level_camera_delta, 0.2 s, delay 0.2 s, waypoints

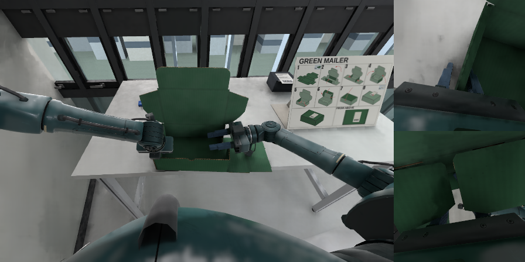R 54 439 372, -98 17 -7, 7 1 -100, 46. L -148 491 367, -14 90 42, 99 12 8, 30. Base. Head -10 46. Camera 515, 0 72 69, 100 0 0

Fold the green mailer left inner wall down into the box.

R499506500499500500501 L496511499501499502505 B500500500
